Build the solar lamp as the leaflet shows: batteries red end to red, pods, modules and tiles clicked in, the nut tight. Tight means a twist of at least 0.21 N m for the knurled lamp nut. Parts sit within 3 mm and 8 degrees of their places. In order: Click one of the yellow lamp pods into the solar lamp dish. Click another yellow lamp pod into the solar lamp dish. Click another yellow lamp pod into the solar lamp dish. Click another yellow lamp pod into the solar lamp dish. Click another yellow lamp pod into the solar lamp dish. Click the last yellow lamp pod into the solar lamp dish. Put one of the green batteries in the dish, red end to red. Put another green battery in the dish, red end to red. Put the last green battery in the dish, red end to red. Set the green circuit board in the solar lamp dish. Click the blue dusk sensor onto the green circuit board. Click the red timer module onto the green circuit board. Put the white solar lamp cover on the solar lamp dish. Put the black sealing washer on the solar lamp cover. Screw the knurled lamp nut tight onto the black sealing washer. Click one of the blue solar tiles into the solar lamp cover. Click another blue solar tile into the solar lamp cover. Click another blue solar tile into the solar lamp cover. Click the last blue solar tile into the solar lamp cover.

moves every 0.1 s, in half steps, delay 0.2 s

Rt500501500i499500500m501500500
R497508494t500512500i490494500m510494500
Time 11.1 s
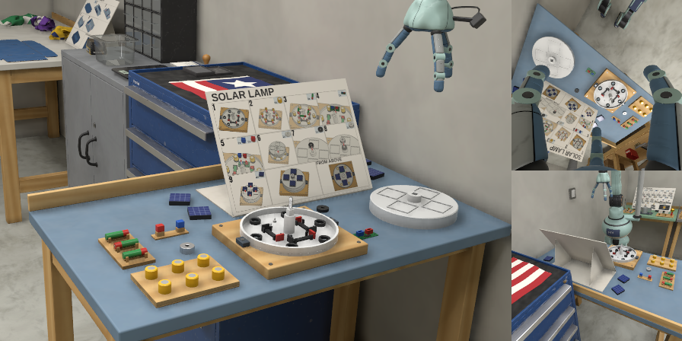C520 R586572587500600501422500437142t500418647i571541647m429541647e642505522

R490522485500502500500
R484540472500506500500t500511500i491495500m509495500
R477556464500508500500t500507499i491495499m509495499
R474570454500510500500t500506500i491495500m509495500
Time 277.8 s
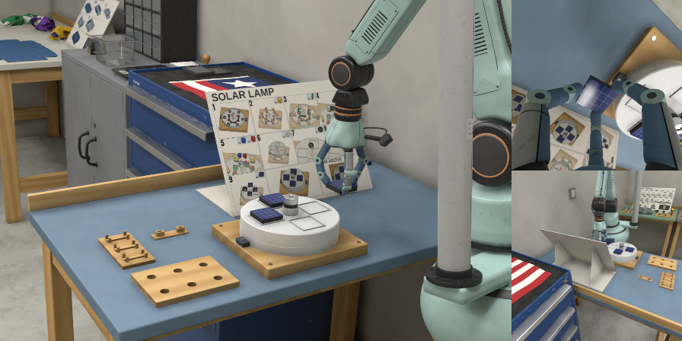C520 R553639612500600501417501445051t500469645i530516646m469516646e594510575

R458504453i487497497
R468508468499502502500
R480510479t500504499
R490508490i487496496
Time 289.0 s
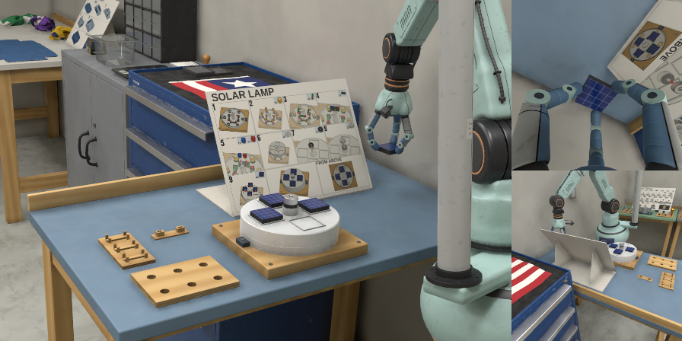C520 R591635671501600508441494581051t500468645i530516646m469516646e601520601

R477496395497502501500i488496497m513497497
R476496397497502501500
R469496397
R461496399498502499500
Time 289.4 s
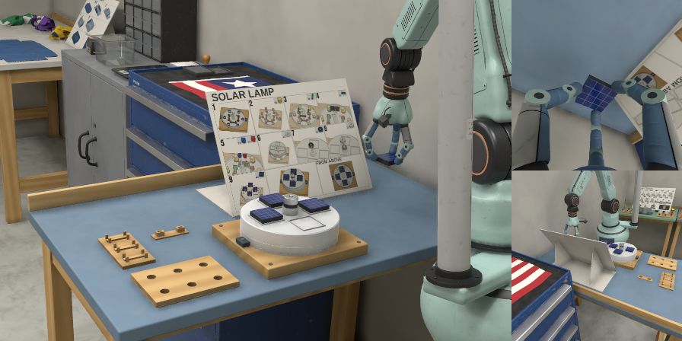C520 R586634648501600508442494581051t500468645i530516646m470516646e601512586

R451496405
R441496409497502501500
R434496414
R429496418497502501500
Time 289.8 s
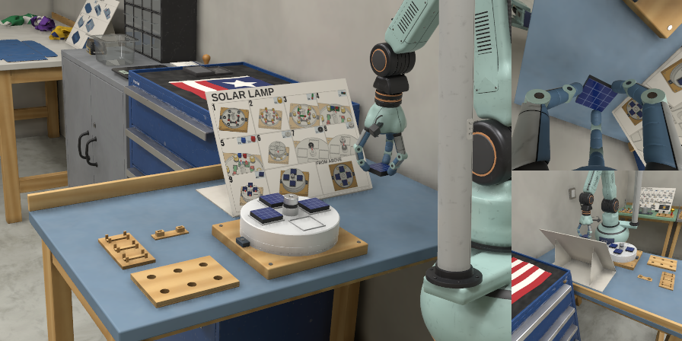C520 R577633626502600508443494582051t500468645i531516646m470516646e603507572

R429496418
R427496417499502502500
R426496419
R425498418497502501500i487497496
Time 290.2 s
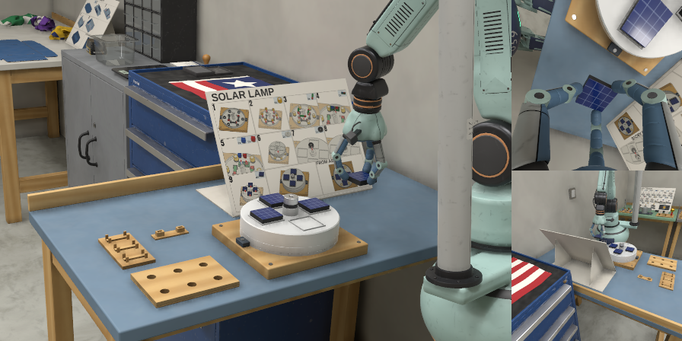C520 R563633608502600508444495583051t500468645i531516646m470516646e604506566

R425498418497502501500
R426498419m513496496
R432504422
R438512430497502501500i488496497
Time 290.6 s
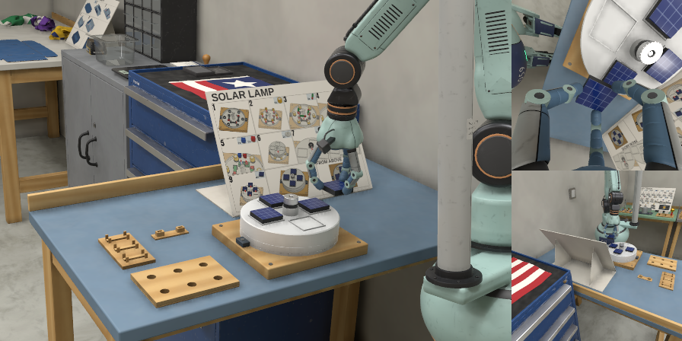C520 R547632590502600508446494584051t500468645i530516646m470516646e602506565

R450526446
R463536463
R481536480
R492528491
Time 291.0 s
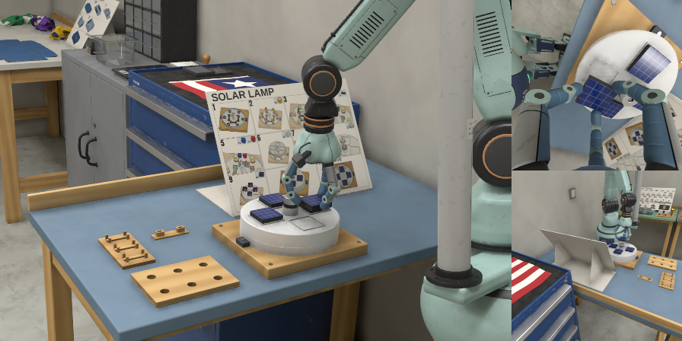C520 R535636577502600507446495584051t500468645i530516646m470516646e592508565

R497516498
hold
hold
hold
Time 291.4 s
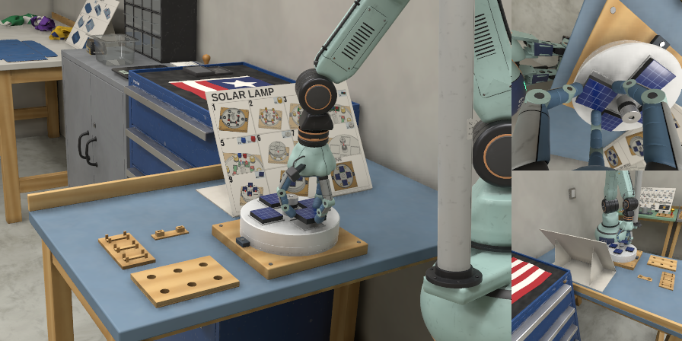C520 R534641575502600507446495584051t500468645i530516646m470516646e586510566

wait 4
R497502501502502501500t500507498i484494495m516494494
R495506501503502499500i483494495m517494494
R494508503
R494506503501502498500t500507498
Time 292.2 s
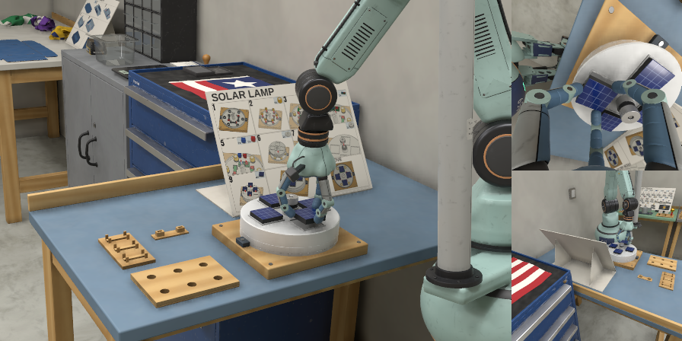C520 R533641575502600507447495585051t500469645i530516646m470516646e585511566

R497508501
R500510500
R502510501
R500508500t500505498i487495496m513496496
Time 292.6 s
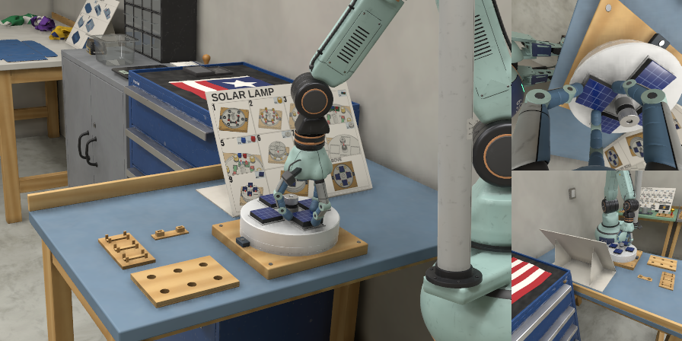C520 R532643575503600508448495585050t500469645i530516646m470516646e583512566

Rt500502499i496499499m505499499
R500502500t500499500i502501500m500501500
R500500500t500498500i503502500m499502500
R499498502t500498500m499501500
R500488504492500502500i501501500
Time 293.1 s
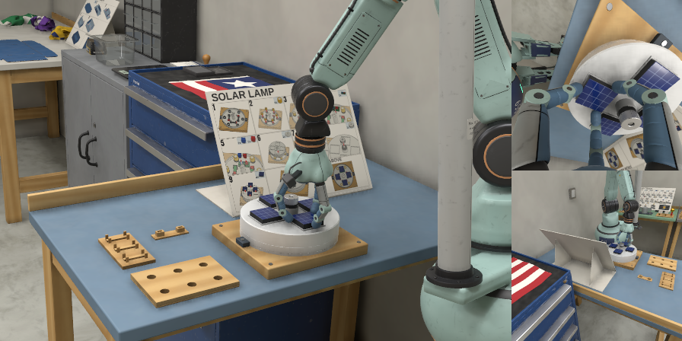C520 R533644576502600508448494585052t500468645i530516646m469516646e582512567

R501480507484500504500t500503502i495499501m500502501
R501484505488500505500t500509502i490495501
R500492500m500501500
Rt500502499i496498499m507496499
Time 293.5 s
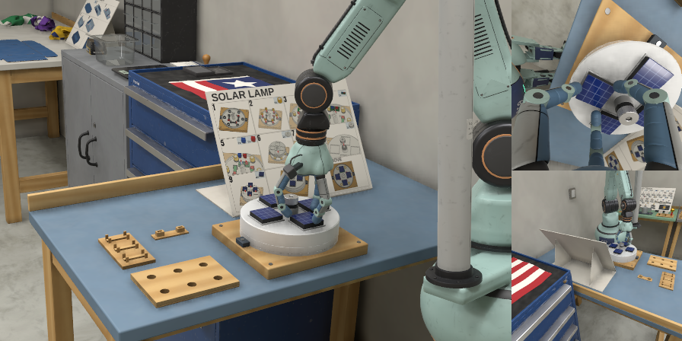C520 R532641576500600501448499585054t500467646i531517646m467518647e585511567

R500498500t500507497i490495496m516491496
Rt500501500i498499500m509495500
R500502500t500505499i496498499m501499499
R500506500t500507498i492495497m503498498
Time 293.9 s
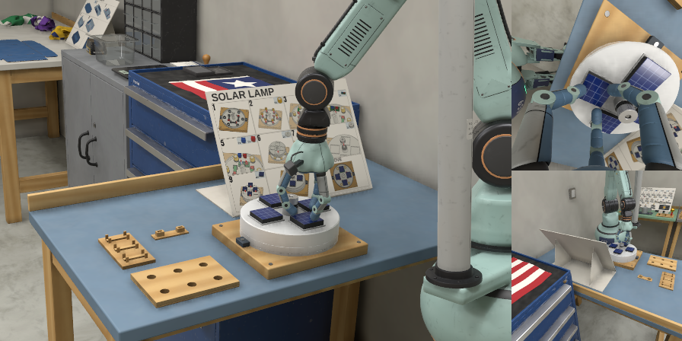C520 R533641576500600501448500585035t500476645i521512645m476514645e586511567

R500508500t500501500i499499500m501499500
R500510500t500503499i495497498m508496498
R500510500t500495502i505503503m497502502
R500512500t500495502i505503502m499501502
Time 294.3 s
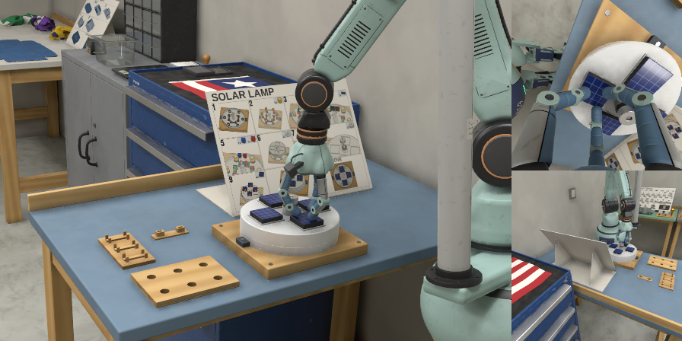C520 R533642576500600501448500585025t500481644i516509644m479512644e585511568

R499514502t500493503
R499516502t500492503i507504503m496502503
R500518500t500492503i507504503m496503503
R500518500500500500500t500491503i507504503m495503503
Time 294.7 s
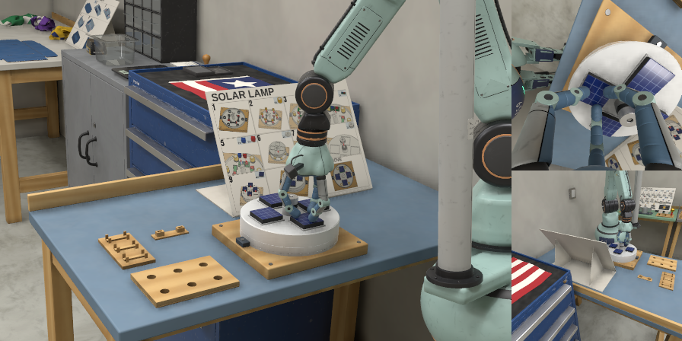C520 R533642576500600500448500585026t500479645i518510645m481511645e584511568

Rt500490504i508505504m495504504
Ri509505504m494504504
Rt500489504i509506504m493505504
Rt500489504i510507504m493506504
R501510498t500488504m492506504
R501500498t500487505i511508505m492507505
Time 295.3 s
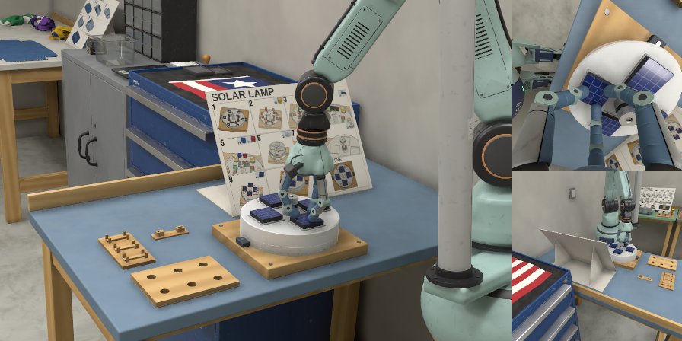C520 R532642576500600500448500585027t500478645i518510645m481510645e584511568

R500488500i510507504m491507504
R500474500t500493500i513508502m488508502
R500454500t500494498i510506499m489506499
R500440500t500496497i505502497m494503497
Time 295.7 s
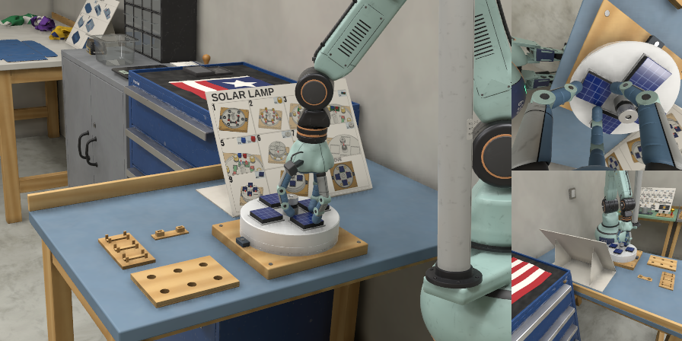C520 R533640576500600500448500585049t500466650i528517649m474516649e586511567

R500440500t500498498i500499497m498500497
R500450500
R498464499
R498476499
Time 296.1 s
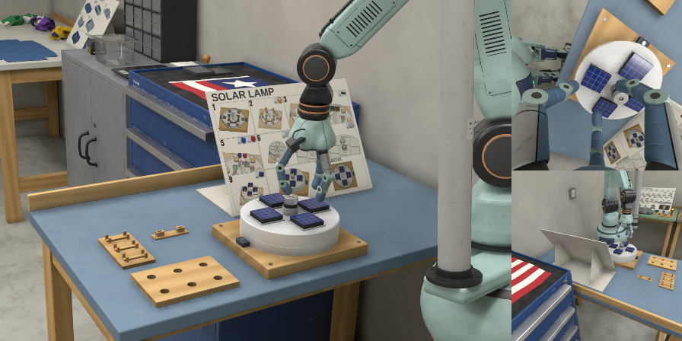C520 R533628576500600500448499585061t500462647i534520647m467520647e595508565

R500488500
R500496500
hold
hold
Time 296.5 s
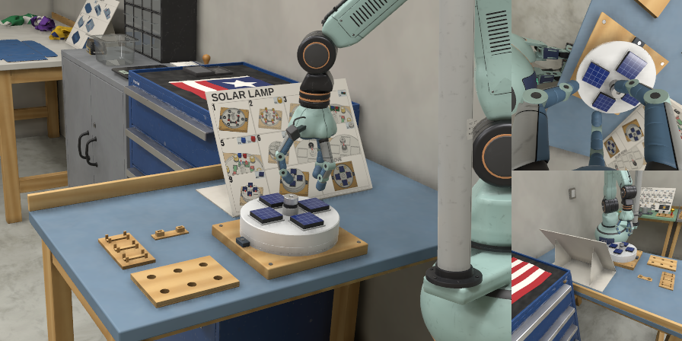C520 R533623576500600500448500585060t500462647i533519646m467519646e599506564

hold
hold
hold
hold
